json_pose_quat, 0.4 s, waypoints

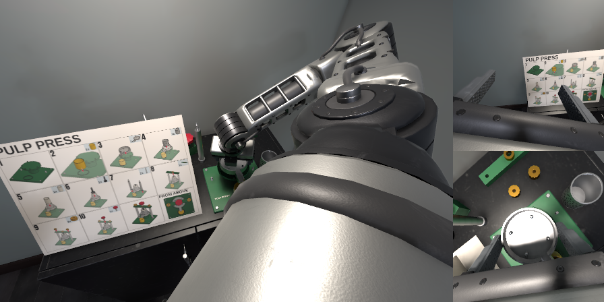R 276 -407 97, 17 -36 -92, -91 -41 0, 91. L 425 150 423, 69 -61 -39, -72 -63 -30, 110. Base. Head -57 47. Camera 83 -67 552, 37 -57 -73, -84 -54 0
{"right": {"position": [0.276, -0.407, 0.097], "rotation": [0.111, 0.822, -0.532, 0.172], "gripper": 0.091}, "left": {"position": [0.425, 0.150, 0.423], "rotation": [0.106, 0.722, -0.416, 0.542], "gripper": 0.110}, "base": [0.000, 0.000, 0.000], "head": [-0.998, 0.819]}

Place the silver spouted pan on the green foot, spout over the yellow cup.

{"right": {"position": [0.275, -0.406, 0.089], "rotation": [0.111, 0.821, -0.532, 0.173], "gripper": 0.085}}
